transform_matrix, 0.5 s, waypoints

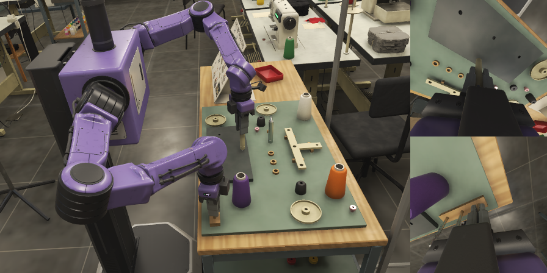R 333 -309 859, 0 0 -100, -28 -96 0, 7. L 451 3 920, 0 0 -100, -35 94 0, 17. Base. Camera 343 -995 1589, -2 82 -57, 100 -3 -8
right matrix: 0.959 -0.284 0.002 0.333 -0.284 -0.959 0.002 -0.309 0.001 -0.003 -1.000 0.859; gripper: 0.007
left matrix: -0.935 -0.354 -0.002 0.451 -0.354 0.935 -0.002 0.003 0.003 -0.001 -1.000 0.920; gripper: 0.017
base: 0.000 0.000 0.000

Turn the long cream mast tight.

right matrix: 0.959 -0.284 0.003 0.333 -0.284 -0.959 0.003 -0.309 0.002 -0.004 -1.000 0.859; gripper: 0.000
left matrix: -0.654 0.756 -0.003 0.451 0.756 0.654 0.001 0.002 0.003 -0.001 -1.000 0.920; gripper: 0.000
